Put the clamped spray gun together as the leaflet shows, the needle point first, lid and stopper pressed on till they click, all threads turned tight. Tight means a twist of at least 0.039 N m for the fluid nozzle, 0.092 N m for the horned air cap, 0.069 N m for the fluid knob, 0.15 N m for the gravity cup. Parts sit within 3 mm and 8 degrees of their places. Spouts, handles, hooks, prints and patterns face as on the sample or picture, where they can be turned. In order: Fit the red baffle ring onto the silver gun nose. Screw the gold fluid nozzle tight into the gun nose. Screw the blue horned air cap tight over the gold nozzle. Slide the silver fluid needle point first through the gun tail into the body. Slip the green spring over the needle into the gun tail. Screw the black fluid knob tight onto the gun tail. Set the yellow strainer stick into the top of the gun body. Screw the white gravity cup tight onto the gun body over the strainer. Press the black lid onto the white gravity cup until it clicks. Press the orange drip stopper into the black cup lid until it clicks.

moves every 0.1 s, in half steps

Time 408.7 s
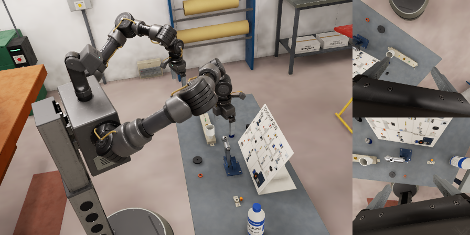C537 R527724523500600500545500411110e502643467 L478718614500600500455500589110e421640637

hold
B500500496
B500500487
B500500473
R502500496 L502500496 B500500460
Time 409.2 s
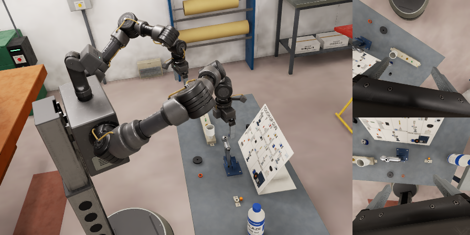C537 R527724515500600500540500409110e500643462 L483718609500600500459500591110e425640636

R502500493 B500500448
L503498494 B500500439
R499500496 B500500431
L500498497 B500500427
B500500424
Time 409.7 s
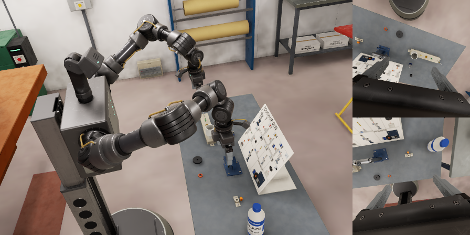C537 R521724477500600500517500401110e483643434 L502718579500600500483500599110e451640620

B500500424
B500500426
B500500431
L499500501 B500500439
B500500446
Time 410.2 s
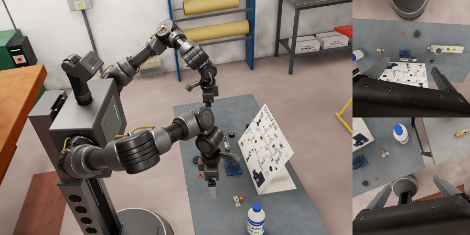C537 R506724440500600500491500400110e457643408 L513718544500600500509500600110e476640596

B500500458
R500498503 L498500504 B500500470
R501498504 B500500483
R503498506 L500500506
hold
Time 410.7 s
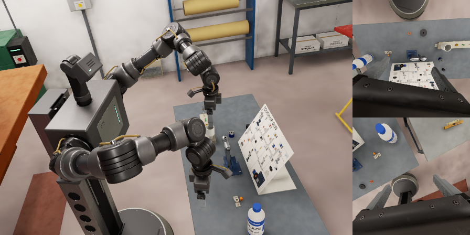C537 R500724431500600500483500401110e446643401 L515718533500600500517500599110e483640586

L501500504
hold
hold
hold
hold
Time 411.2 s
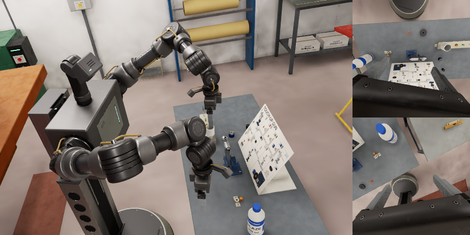C537 R500724431500600500483500401110e447643401 L515718534500600500516500599110e483640586

hold
L496514498500502500460e500500500
L490532498500504500460e500500500
L485554495500506500460e508514503
L482570495500510500460e517530506
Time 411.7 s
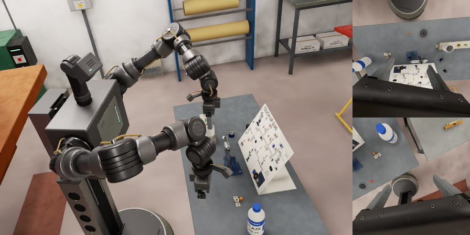C537 R500724431500600500483500401110e447643401 L513726533500600500519500598079e483641587

L479588495500512500460e525546504
L476600495500514500470e532564502
L473608492500516500500
L472610494500518500500
L471610492500518500500
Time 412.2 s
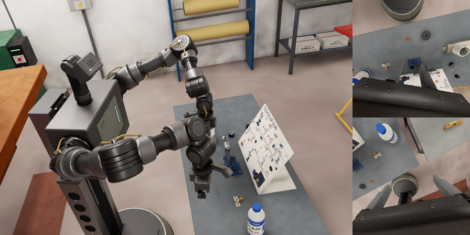C537 R500724431500600500483500401110e447643401 L507751532500600500532500595042e491656586

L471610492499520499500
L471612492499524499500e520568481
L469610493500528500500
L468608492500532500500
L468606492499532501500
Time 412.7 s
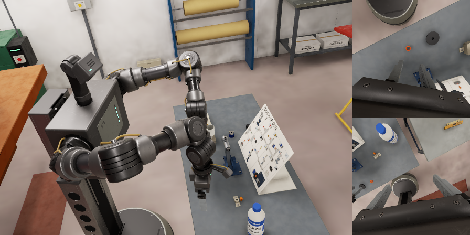C537 R500724431500600500483500401110e447643401 L499779530500600500553500585042e496674581

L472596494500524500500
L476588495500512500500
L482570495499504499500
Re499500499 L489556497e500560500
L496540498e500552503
